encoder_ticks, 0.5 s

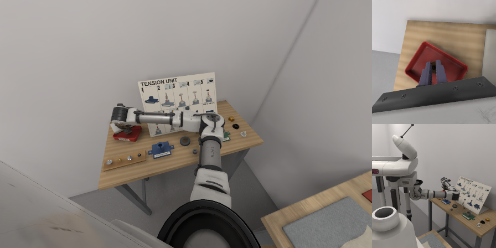R joints -4 84 -88 107 57 -73 -124, 566 512 38, 29 47 -83, 85 -53 0, 12. Torso joints 642. Base. Head 21 45. Camera 246 29 556, 66 25 -71, 36 -93 0
2005,3001,1045,3267,2701,1212,635,12,642,0,0,2048,2288,2562

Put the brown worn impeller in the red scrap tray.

2006,2997,1040,3267,2694,1216,637,30,642,0,0,2048,2288,2562
